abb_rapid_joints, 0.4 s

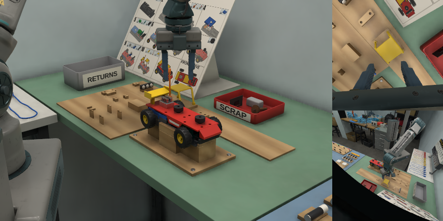R joints 21 38 -45 98 31 58 106, 374 -416 97, -1 1 -100, -5 -100 -1, 54. Torso joints 432. Base. Camera -752 -260 476, 92 -10 -39, -11 -99 -1
MoveAbsJ [21.1,38.0,-45.1,97.7,30.8,57.9,105.7], vmax, fine, tool0;
g_MoveTo 53.8;
Set_torso [432.0];
Set_base [0.0,0.0,0.0];

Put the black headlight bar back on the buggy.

MoveAbsJ [17.5,42.8,-36.9,89.5,28.7,57.7,95.6], vmax, fine, tool0;
Set_base [0.0,-0.2,0.0];
